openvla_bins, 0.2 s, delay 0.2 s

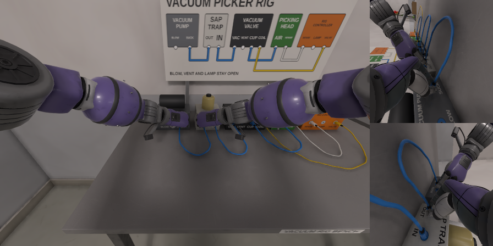R 86 10 625, -1 16 99, -100 0 -1, 1, tips 14 35 124, 16 56 125, 7 45 62, -11 44 56. L -22 10 625, 0 16 99, -100 0 0, 1, tips 14 -36 124, 16 -58 125, 6 -45 62, -10 -44 56. Base. Head 0 31. Camera 379, 0 -86 -51

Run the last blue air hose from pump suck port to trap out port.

128 128 129 128 128 128 0 128 128 128 128 128 128 128 128 128 128 128 128 128 127 129 128 128 128 0 128 128 128 128 128 128 128 128 128 128 128 128 128 128 128 128 128
